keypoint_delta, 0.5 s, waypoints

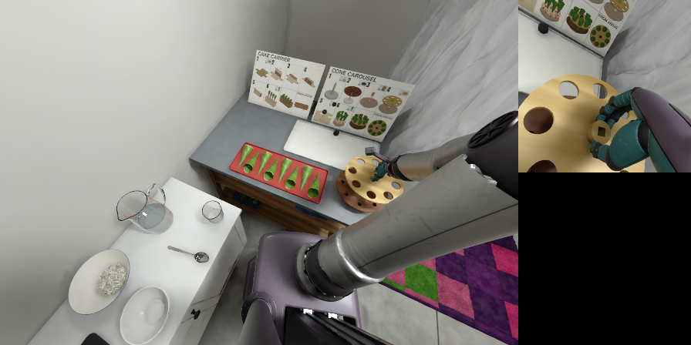R 474 598 357, 0 100 0, 66 -1 75, 25, tips 16 26 124, 25 67 125, 6 65 125, -10 43 56, -22 42 51. Base. Head 8 58. Camera 760, 0 85 53, 100 0 0

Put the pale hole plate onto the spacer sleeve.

R499521500511500511491500489t504532488i497482494m500486494r500500500l500500500 B500500500
